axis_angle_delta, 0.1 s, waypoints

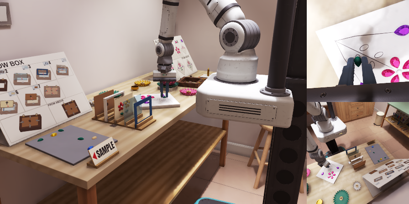R 412 -179 805, 0 0 -100, 93 36 0, 13. Base. Camera -43 1089 1200, 36 -88 -31, -93 -37 0

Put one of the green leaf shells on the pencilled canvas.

position: 0.0 0.1 -1.4; rotation: -0.54 -0.84 0.04 0.1; gripper: 1.3
base: 0.0 0.0 0.0
